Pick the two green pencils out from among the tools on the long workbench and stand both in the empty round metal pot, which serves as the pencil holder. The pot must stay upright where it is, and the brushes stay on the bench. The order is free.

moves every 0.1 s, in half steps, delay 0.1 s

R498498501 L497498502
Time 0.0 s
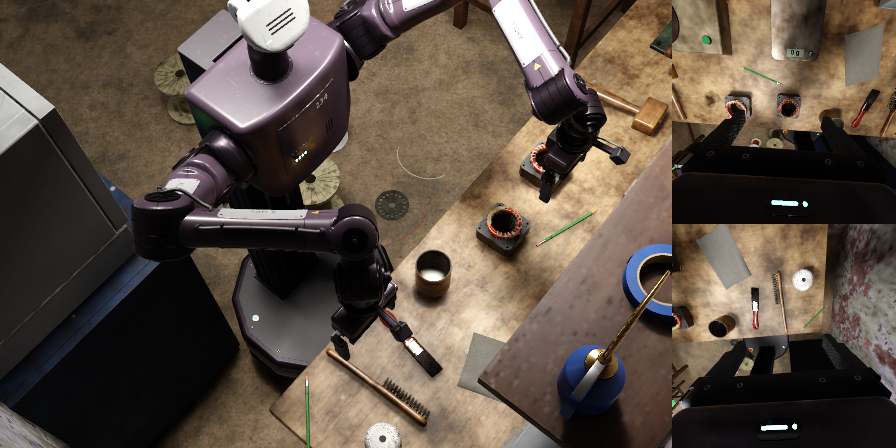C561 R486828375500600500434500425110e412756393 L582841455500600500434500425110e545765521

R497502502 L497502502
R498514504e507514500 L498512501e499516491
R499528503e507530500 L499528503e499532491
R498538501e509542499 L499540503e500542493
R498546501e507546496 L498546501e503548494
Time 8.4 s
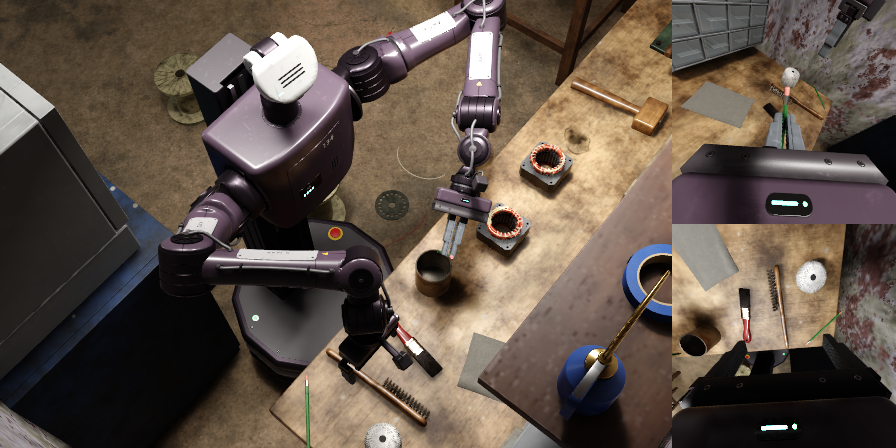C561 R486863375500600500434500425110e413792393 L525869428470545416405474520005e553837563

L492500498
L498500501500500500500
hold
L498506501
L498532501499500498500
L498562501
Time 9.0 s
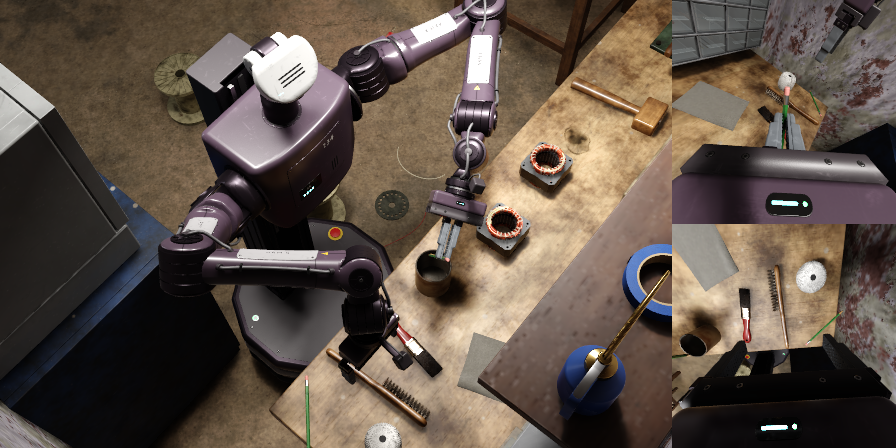C561 R486863375500600500434500425110e413791393 L523870427470543415406471519005e553839562

L500580500499500498500
L500584500
L498570501
L498552501e505510488
L497534502
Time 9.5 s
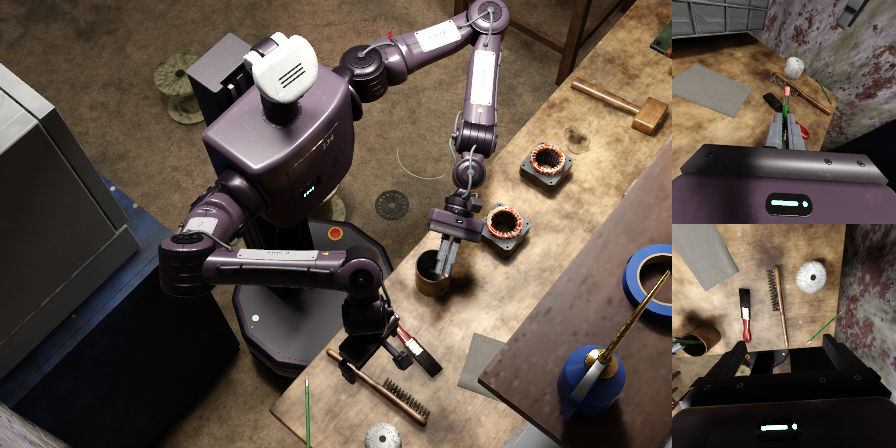C561 R486863375500600500434500425110e413792393 L523889427470542415406472519005e554845560

L498520501
hold
hold
hold
L499504503502500499512
hold
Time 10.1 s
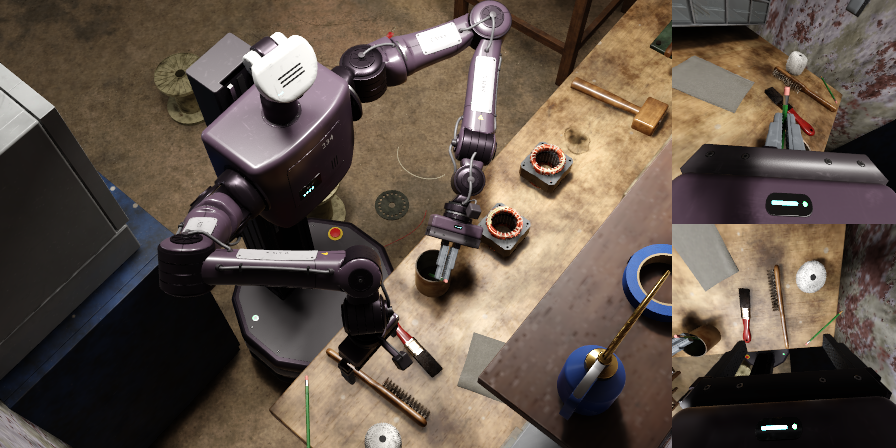C561 R486863375500600500434500425110e413791393 L523894427470542415406472519005e555845559

hold
hold
L500490512499500498517
L507476531
L513454546
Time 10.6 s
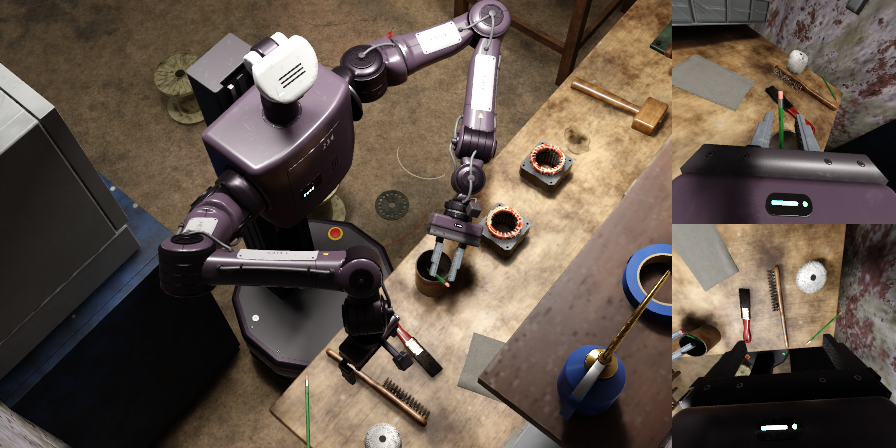C561 R486863375500600500434500425110e413791393 L524893429470543415406472519034e554845560

L517432553
L513424546
L508426530
L504446514
L500474504
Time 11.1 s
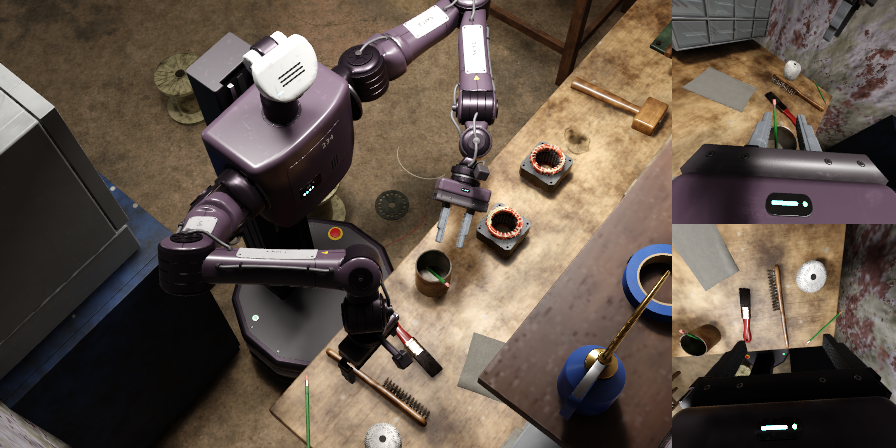C561 R486863375500600500434500425110e413791393 L528876440471543414406472519034e546843575

hold
hold
hold
hold
R497500502500472500460 L513484518
R497500499500442500460e504502500 L531470537
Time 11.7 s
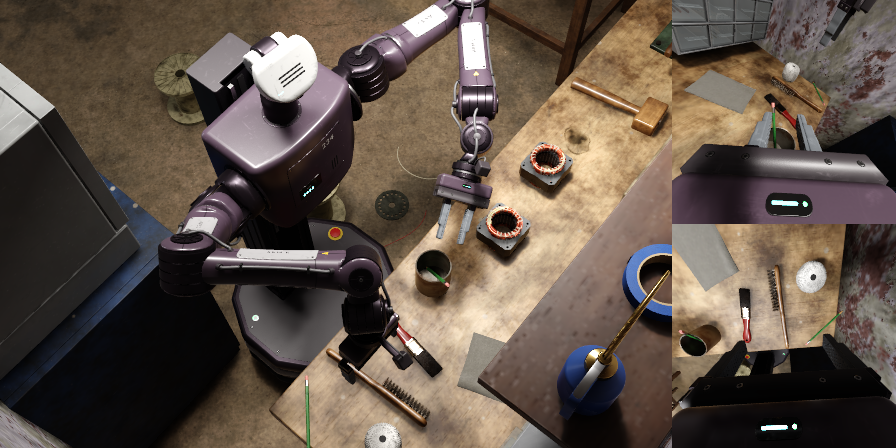C561 R486863375500600500436500423110e413791393 L528874440470543415406472519034e545843576

R497498502500418500460e505504497 L548466558
R497498502500402500500e505502497 L559468572
R498498501500394500500e504500500 L566474577
R498500501500392500460e504500500 L566478577
R498500501500392500460e504500500 L566480577
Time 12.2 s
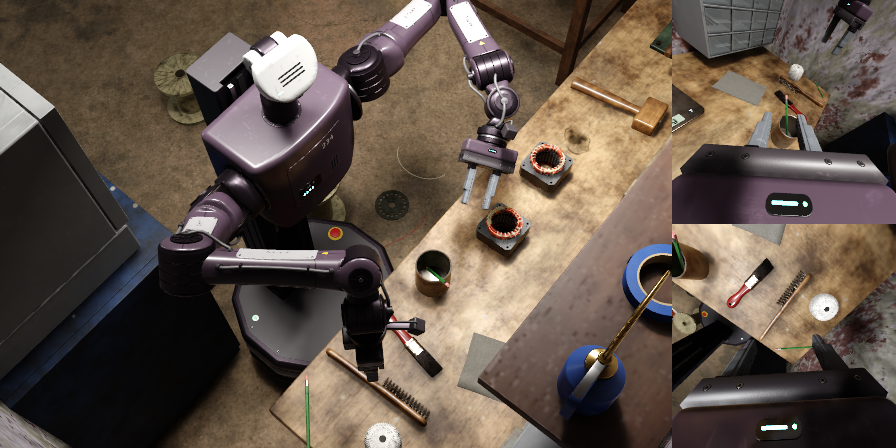C561 R486863375500600500516500401073e413791393 L543866458471543415406472519034e534846588

R495498499500398500464 L566482577
R473492497496422500500 L567484579
R448490498490450499500e452478526 L567484579e495506503
R427508499488466500500e433484523 L566482577
R418532499489468502500e425506507 L562484575
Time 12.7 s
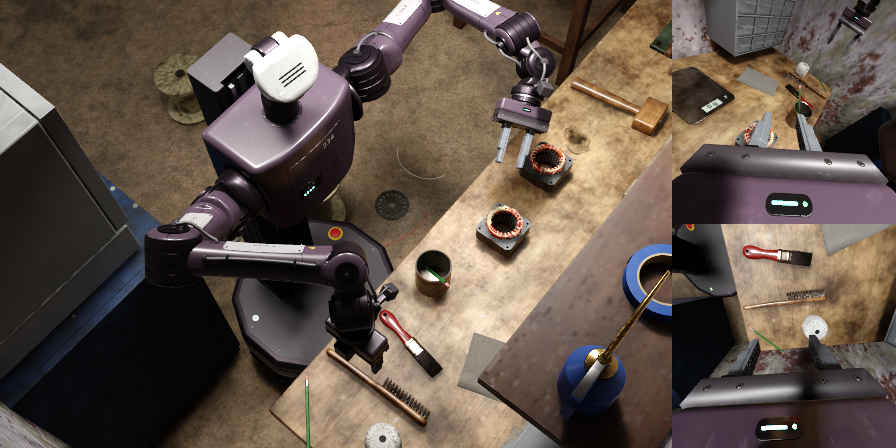C561 R476863375500600494580496440058e402788397 L564861482470542414406472519034e527848593

R421554495490468503500e429522493 L554490561
R427564494490468503500e438518501 L541494543
R435570496490468503500e447518501 L522496522
R441574498490468503500
R447578496489468504500 L497500499500500500500
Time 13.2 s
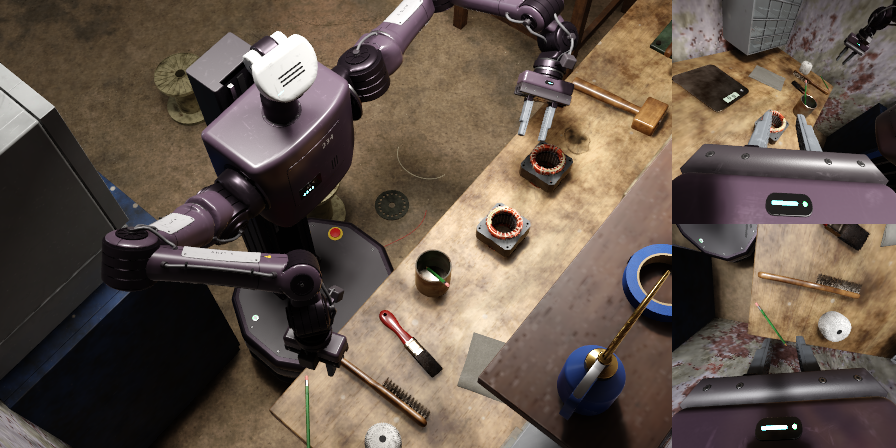C561 R458880374501599485594495467034e385795396 L574859492470543415406472519034e529847592

R453582495490466506500
R459584494490468506500
R468586493490468506500
R480572493490472506500 L498498501
R488554495491478505500e510524478
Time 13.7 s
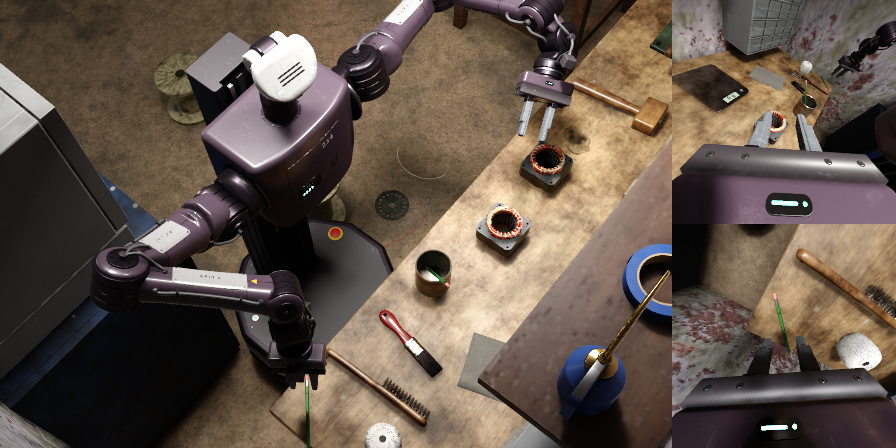C561 R449901373501597477600498495034e381802392 L574860492470542415406472519034e529847592

R494528497495488503500e504520484
hold
hold
hold
hold
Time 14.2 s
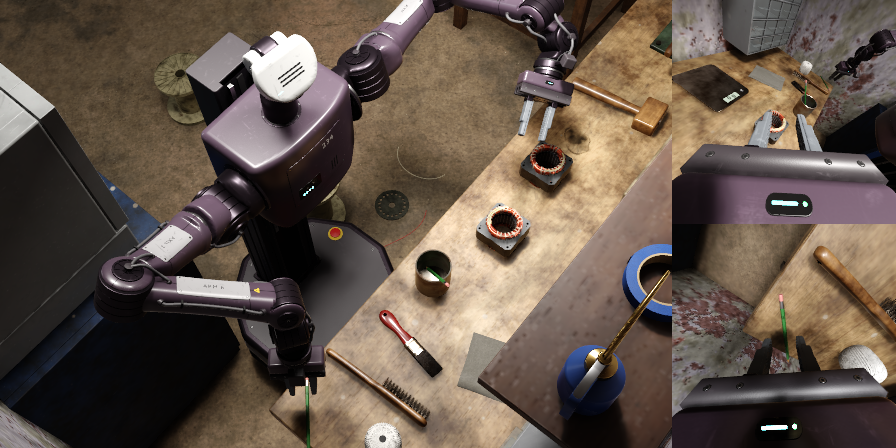C561 R448906372501597474600500503034e382805389 L574859492470542415406472519034e529847592

hold
hold
R496500500
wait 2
R497498499
hold
R499514498500500500492
R500544496500498500500
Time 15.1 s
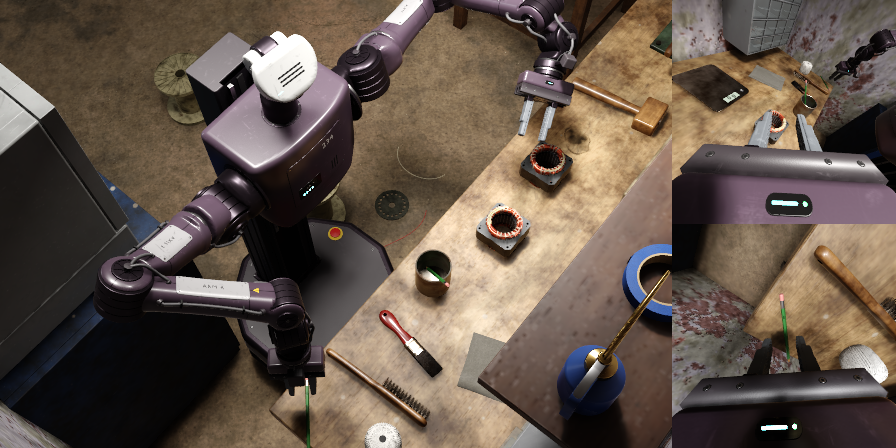C561 R448907372501597474600500503034e381806389 L574859492470542415406472519034e529847592

R500558493
R499554494
R498540497
R499524498
R499512498499500498474
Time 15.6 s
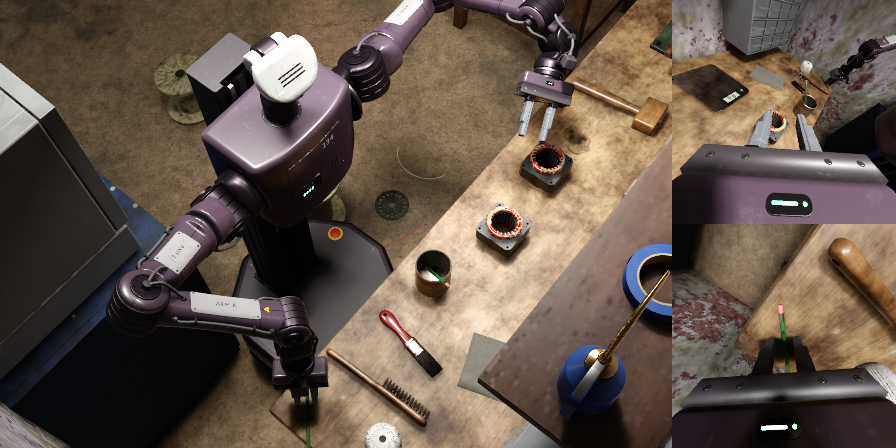C561 R448920370501597474600500504026e387809384 L574860492470543415406472519034e529847592

hold
hold
R497500499
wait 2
R500476504505502497500
R503448510509504492500
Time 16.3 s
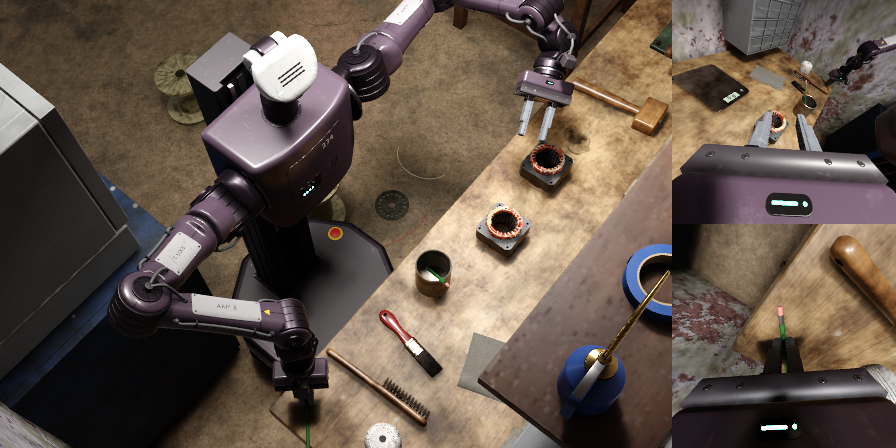C561 R448921370501596474600500504006e388810384 L574859492470542415406472519034e529847592

R512422521514508485500
R520408530520512479500
R531408542525514479500
R542414552525514479500
R551422560526514480500
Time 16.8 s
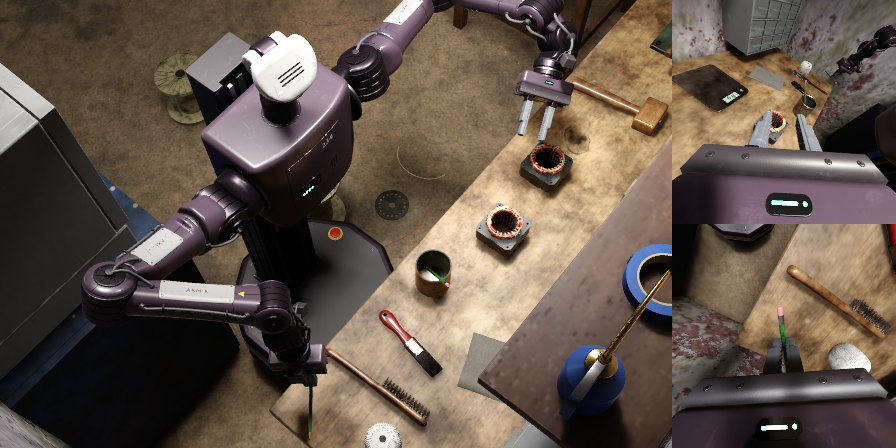C561 R453900377514598488599485494006e372812391 L573859492470542415406472519034e529847592

R557430566527514479500
R561438573527514479500
R563444576528514481500
R564452578531512482500
R568458581531512482500
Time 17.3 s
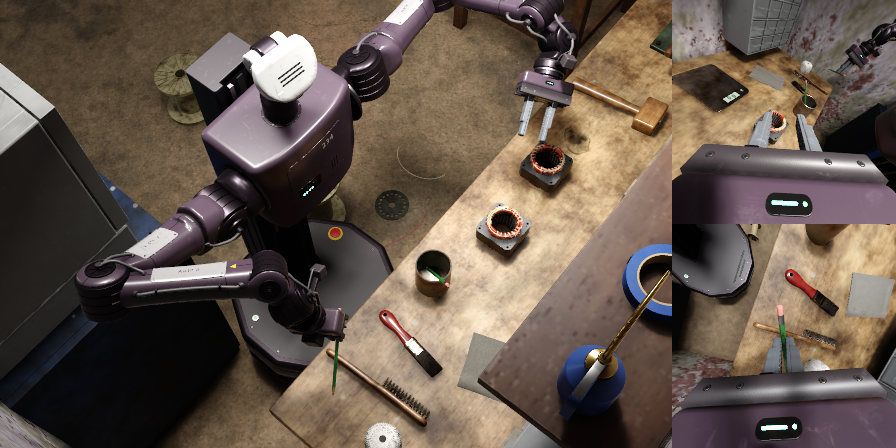C561 R470882395532594508592471475006e372811392 L574859492470542415406472519034e529847592

R572462583531512482500
R572468583532512484500
R572472583532512484500
R573476585532510484500
R574480587533510485500
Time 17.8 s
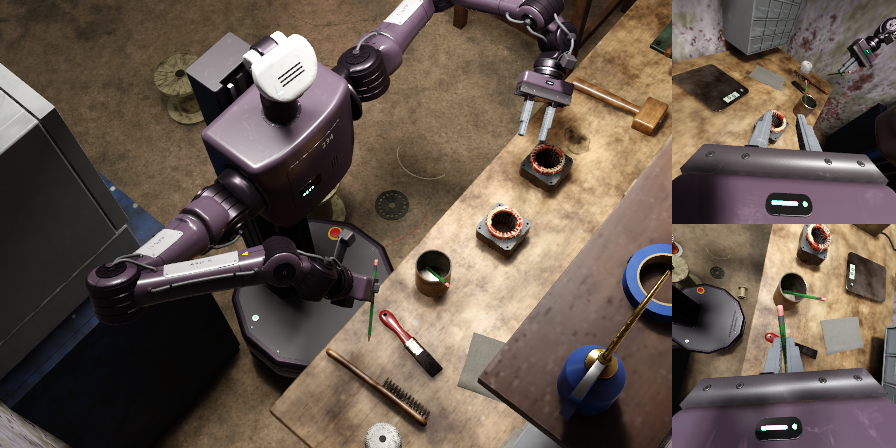C561 R489872417548583529584467456006e379808389 L574859492470543415406472519034e529847592

R573486585534510487500
R573490585534510487500
R572494583534508487500
R559498570531506489500e573510478
R542500552527506491500
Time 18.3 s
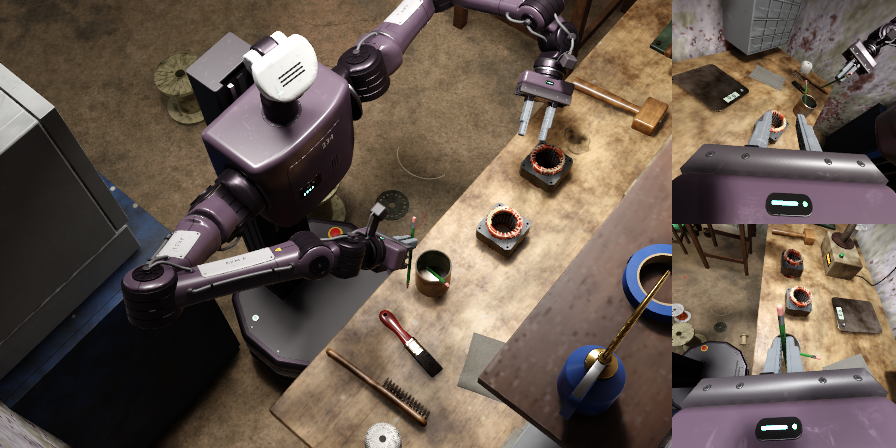C561 R512869442560564549576475439006e401805383 L574860492470543415406472519034e529847592

R521500527
R505500509505502497500
hold
hold
R496534498
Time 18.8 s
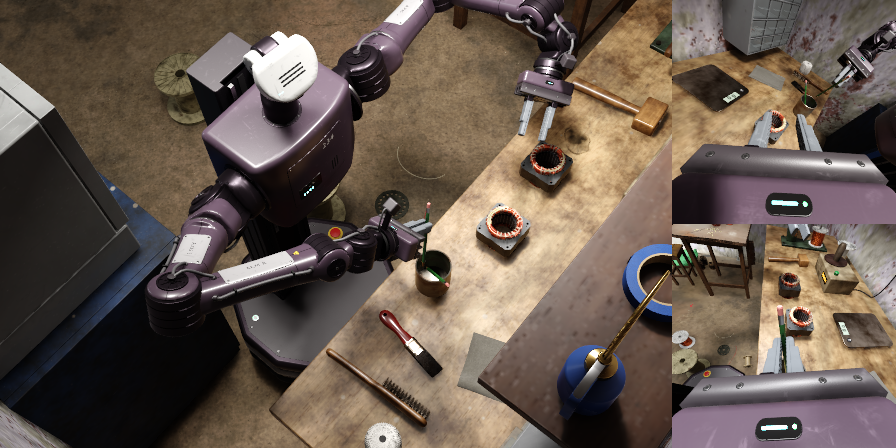C561 R516869447563557553573479435006e404806382 L574859492470542415406472519034e529847592

R496568498499500498500
R496584498
R496584498
R497570499
R496552500
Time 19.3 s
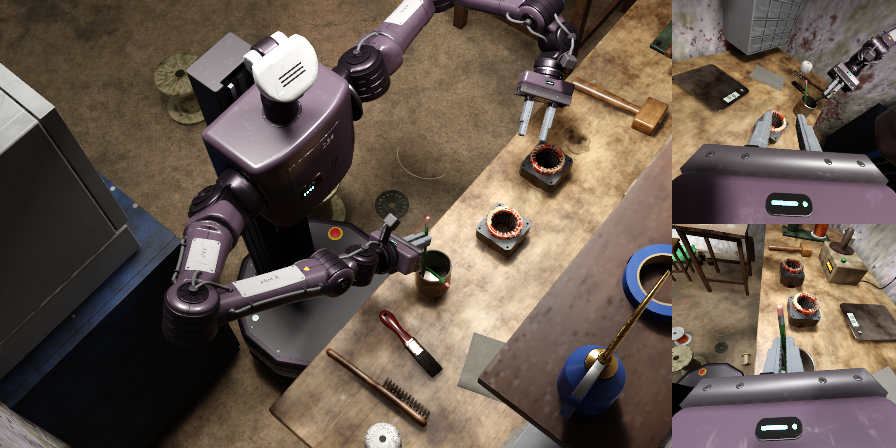C561 R516886447563557553573478435006e411812379 L574860492470543415406472519034e529847592

R496534500
R497518499
R497508499
hold
hold
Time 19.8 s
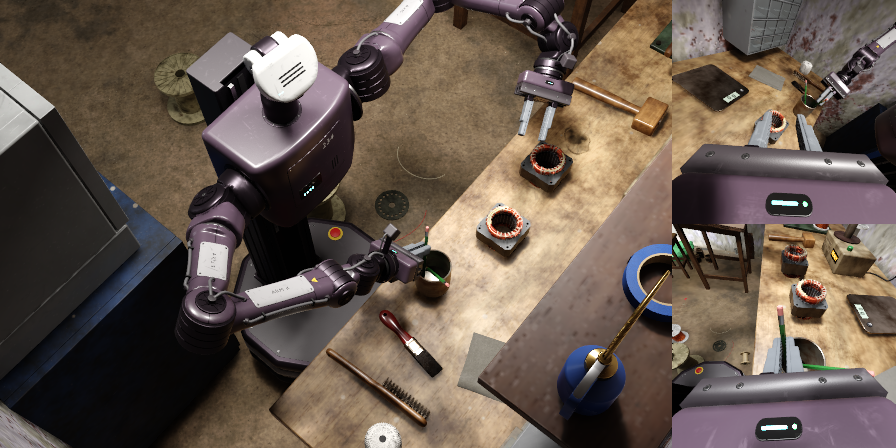C561 R516894447564557553573478435006e416815377 L574859492470542415406472519034e529847592

R497500499500500500511
hold
hold
R497500499
hold
hold
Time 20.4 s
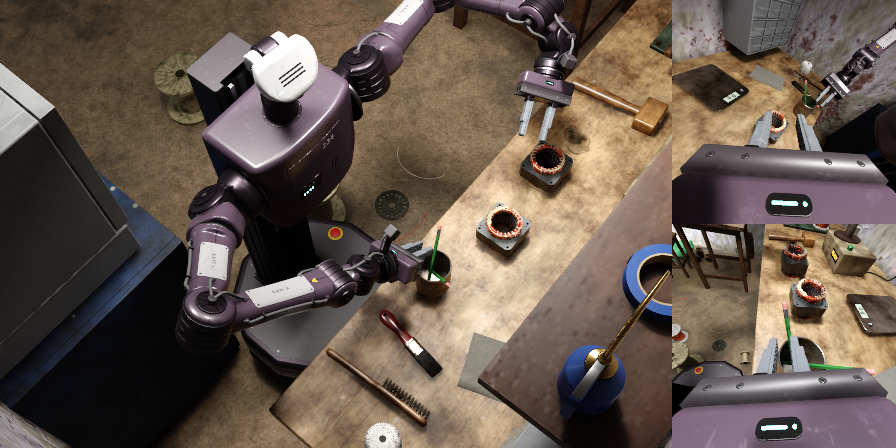C561 R516895447563557553573478435017e416815377 L574860492470542415406472519034e529847592

R489488493500500500517
R474470480
R461446469
R454424465
R454412465
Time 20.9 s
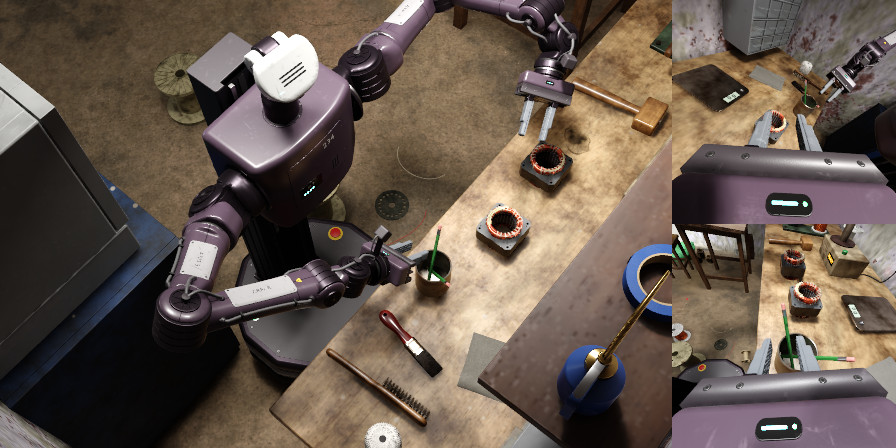C561 R510886442564557552573478435034e405814378 L574859492470542415406472519034e529847592

R457406467
R467408475500500500540
R479416484500500500540
R488440491500500500540
R494472497500500500540
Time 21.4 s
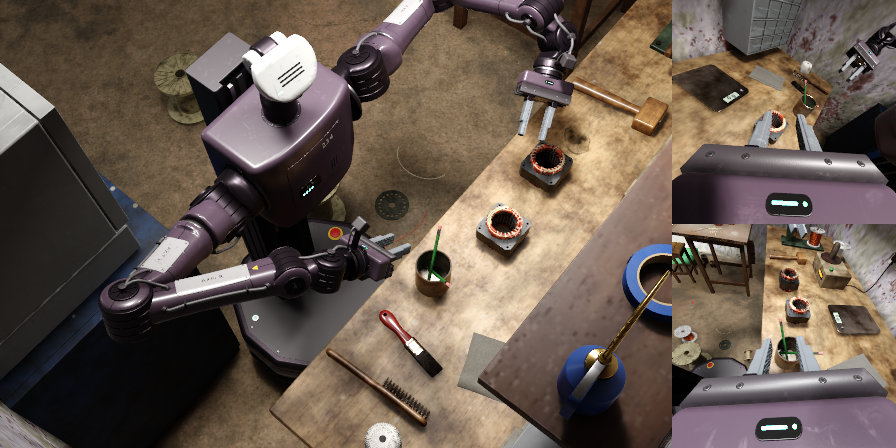C561 R502863435564556552573478435041e382815384 L574859492470542415406472519034e529847592

R497492499500500500527
hold
hold
R496500500
hold
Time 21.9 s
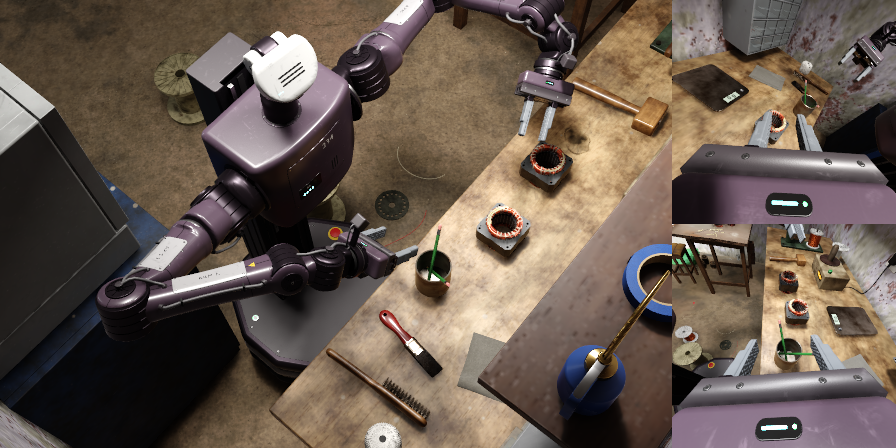C561 R502861435564557552573478435075e381815384 L574859492470542415406472519034e529847592

hold
hold
hold
hold
hold
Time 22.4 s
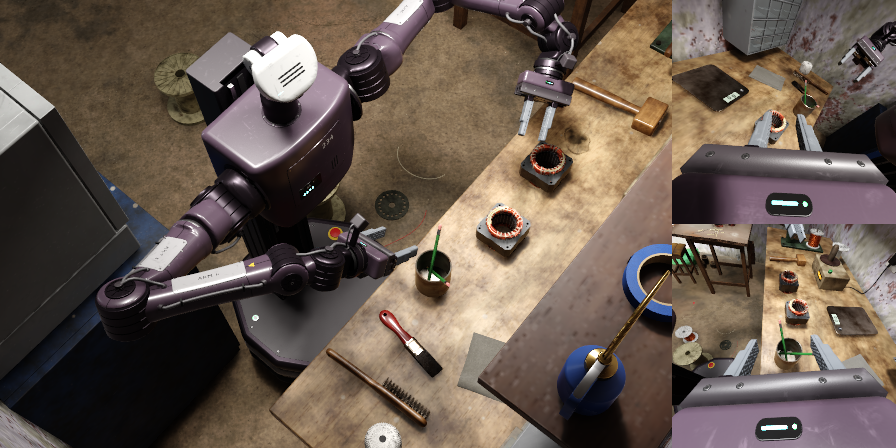C561 R502861435564557552573478435075e380815384 L574859492470542415406472519034e529847592

done
